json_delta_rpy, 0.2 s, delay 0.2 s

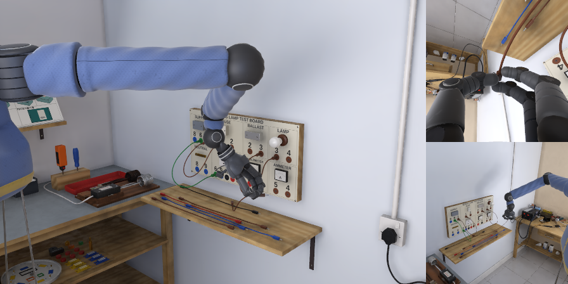R 640 -736 1015, 15 -59 -79, 99 3 16, 0, tips 0 -8 158, 15 17 162, -15 1 157. Base. Camera -832 -1059 1577, 92 31 -24, 32 -95 -1

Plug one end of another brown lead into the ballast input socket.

{"arm": {"position": {"x": -1.0, "y": 28.1, "z": 18.8}, "rotation": {"roll": -0.5, "pitch": 1.0, "yaw": 4.9}}}
